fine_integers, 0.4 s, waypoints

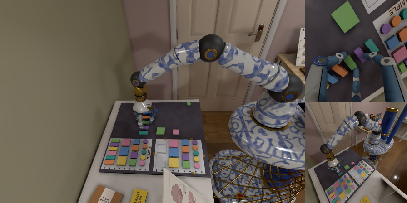R 647 -10 26, 2 19 -98, 91 40 9, 46, tips 0 -33 147, 24 14 146, -27 16 146. Base. Camera 473 565 715, 14 -72 -68, -99 -9 -11
64749,-953,2597,-16576,-25509,-2558,4605,0,-3338,14653,2449,1432,14596,-2704,1583,14597,0,0,0

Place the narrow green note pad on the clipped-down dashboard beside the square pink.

64774,-940,2991,-16576,-25519,-2608,4188,0,-3081,14569,2317,1309,14589,-2513,1488,14634,2,20,2
